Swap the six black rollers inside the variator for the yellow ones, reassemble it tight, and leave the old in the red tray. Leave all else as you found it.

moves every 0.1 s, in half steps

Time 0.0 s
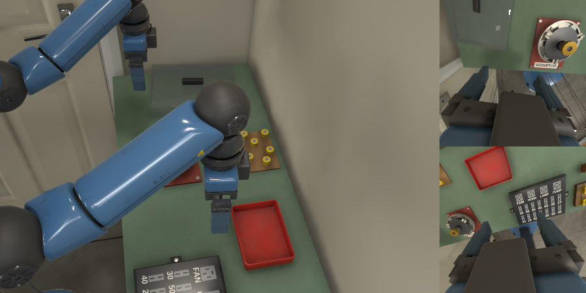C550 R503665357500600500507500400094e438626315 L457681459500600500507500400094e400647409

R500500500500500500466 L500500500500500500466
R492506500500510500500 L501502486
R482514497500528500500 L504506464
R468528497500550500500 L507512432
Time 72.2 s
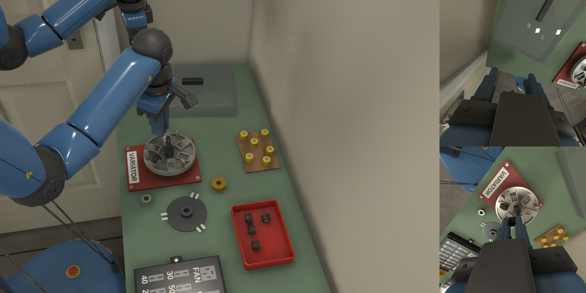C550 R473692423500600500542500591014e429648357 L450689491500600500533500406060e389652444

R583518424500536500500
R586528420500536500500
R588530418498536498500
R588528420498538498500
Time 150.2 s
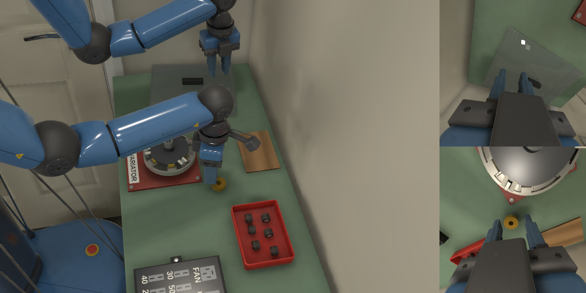C550 R502717411499600500508500600046e432651375 L504702486500600500407500464028e430664465

R521514489500470498500
R508506496500488498500
hold
hold
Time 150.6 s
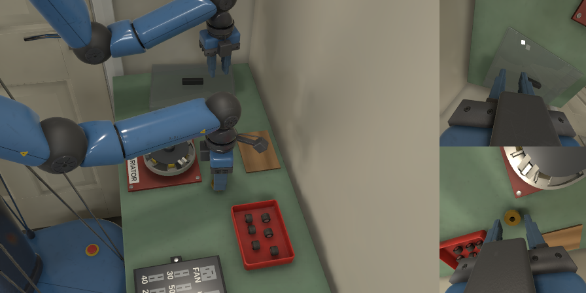C550 R505719410500600500494500600046e434649375 L504702486500600500407500464028e430664465

hold
R500514498500498500500
R500526498500496500500
R498528498
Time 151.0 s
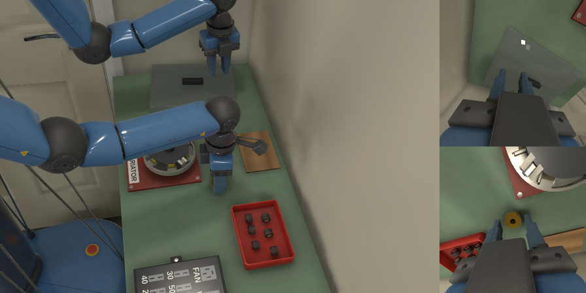C550 R505722410500600500492500600046e434649375 L504702486500600500407500464028e430664465

R498526500500498500460
R498516500500500500460
R500504500500500500460
hold
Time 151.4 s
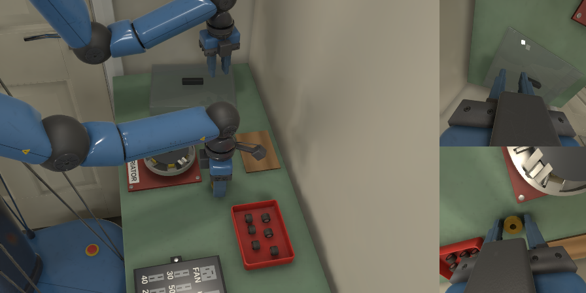C550 R505726410500600500492500600042e435648376 L504702486500600500407500464028e430664465

R500498500500500500460
R498498500500500500490
R498494500500500500490
R498476502500500500490
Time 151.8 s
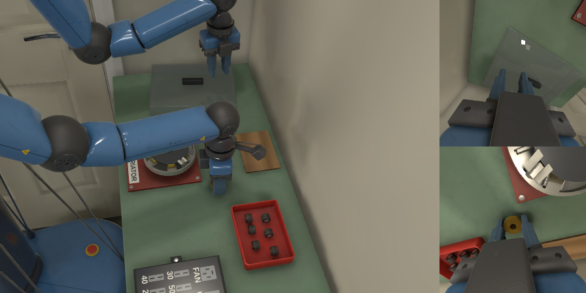C550 R505725410500600500491500600034e435648376 L504702486500600500407500464028e430664465

R492454504500498500500
R469438517500490500500
R443430531500482500500
R424424541500476500500
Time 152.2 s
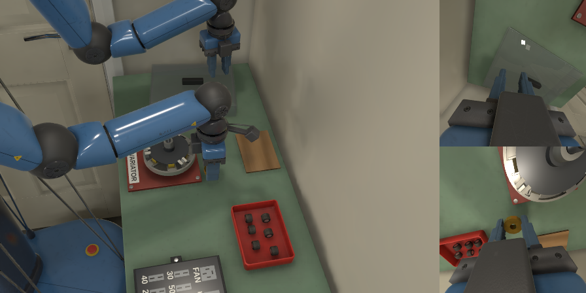C550 R499713413501600500484500599034e428653375 L504702486500600500407500464028e430664465

R418422542500474502500
R416422544498474502500
R420428542498474502500
R436452533500478502500
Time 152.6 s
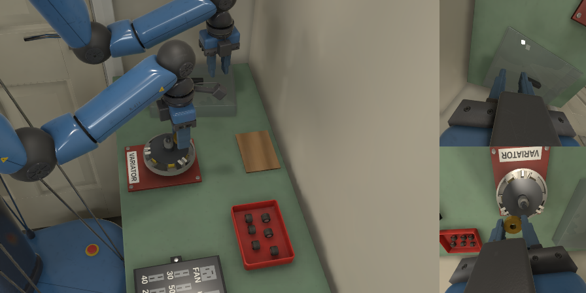C550 R481696423501600500465501594034e418658377 L504702487500600500407500464028e430664465

R457478524500486502500
R475512513500492502500
R492534506
R498526502
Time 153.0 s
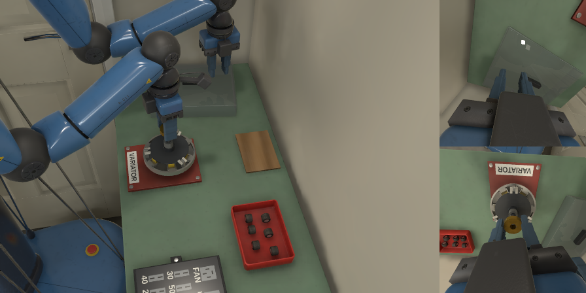C550 R475697426500600500459500591034e415659377 L504702486500600500407500464028e430664465

hold
hold
hold
R500506500
